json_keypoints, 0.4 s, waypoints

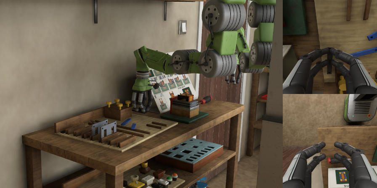R 329 -503 136, 0 0 -100, 0 100 0, 22, tips 19 -19 147, 18 19 146, -18 19 147, -18 -19 146. L 545 27 49, 0 0 -100, 1 100 0, 1, tips 19 7 145, 18 -10 145, -18 -10 145, -18 10 146. Base. Camera -518 1488 536, 58 -79 -22, -80 -59 2
{"right": {"points": [328.7, -503.4, 255.6, 328.8, -524.3, 135.6, 329.0, -482.5, 135.6], "thumb": [18.7, -18.5, 146.9], "index": [18.4, 19.2, 146.4], "middle": [-18.4, 19.4, 146.6], "ring": [-18.4, -19.3, 146.2]}, "left": {"points": [545.0, 26.7, 168.9, 545.1, 37.5, 48.9, 544.8, 16.6, 48.8], "thumb": [18.6, 7.3, 145.0], "index": [18.4, -9.6, 145.3], "middle": [-18.4, -9.8, 145.2], "ring": [-18.4, 9.8, 145.7]}, "base": [0.0, 0.0, 0.000]}

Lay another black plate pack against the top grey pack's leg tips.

{"right": {"points": [328.3, -503.5, 255.8, 328.4, -524.5, 135.8, 328.6, -482.5, 135.7], "index": [18.4, 19.5, 145.9], "middle": [-18.4, 19.1, 146.1], "ring": [-18.4, -20.1, 146.0]}, "left": {"points": [510.1, -11.0, 224.0, 509.5, -0.8, 104.0, 509.2, -20.8, 104.0], "thumb": [18.6, -4.7, 139.1], "index": [18.4, 10.6, 135.5], "middle": [-18.4, 9.3, 135.2], "ring": [-18.4, -11.1, 134.7]}}
